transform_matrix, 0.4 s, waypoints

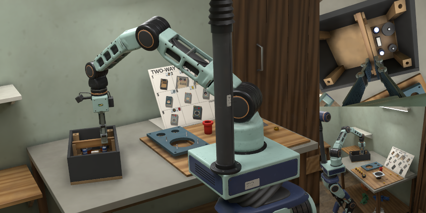R 558 296 104, 1 0 -100, 96 -29 1, 11. Base. Camera -1165 812 796, 87 -39 -31, -43 -90 -7
matrix: 0.290 0.957 0.007 0.558 0.957 -0.290 0.002 0.296 0.004 0.006 -1.000 0.104; gripper: 0.011
base: 0.000 0.000 0.000

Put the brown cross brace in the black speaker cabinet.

matrix: 0.289 0.957 0.008 0.558 0.957 -0.289 0.002 0.296 0.004 0.007 -1.000 0.092; gripper: 0.000
